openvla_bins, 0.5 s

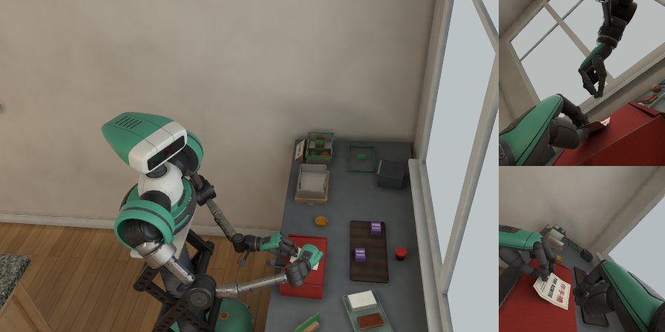R 228 350 1820, 28 43 86, 35 -88 32, 0, tips 15 40 123, 24 48 125, 6 49 124, -10 41 60, -22 41 55. L 174 344 1906, 86 46 20, -48 61 63, 0, tips 15 -40 124, 24 -50 125, 6 -54 125, -10 -43 56, -22 -42 51. Base. Camera 1607, -10 -76 -64

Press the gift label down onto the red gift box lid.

139 125 176 128 128 128 0 128 128 128 128 128 128 128 128 128 128 128 128 128 128 128 128 126 127 128 128 128 16 127 136 129 129 120 129 128 121 130 128 128 128 128 128 128 128 128 128
